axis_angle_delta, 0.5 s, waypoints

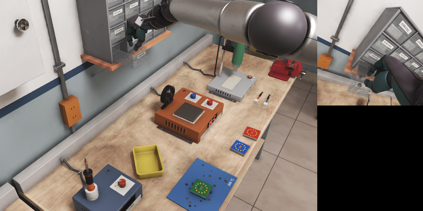R 780 -50 448, 26 -7 -96, 90 -35 27, 3, tips 15 34 124, 16 59 125, 6 44 74, -10 40 66, -21 39 59. Camera 312 734 901, 33 -71 -62, -90 -44 2

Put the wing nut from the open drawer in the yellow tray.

position: 3.4 0.2 -5.2; rotation: 0.40 0.24 -0.88 2.9; gripper: 0.3; thumb: -0.1 0.0 0.1; index: 0.0 0.0 0.0; middle: 0.0 0.0 0.0; little: 0.0 0.0 0.0
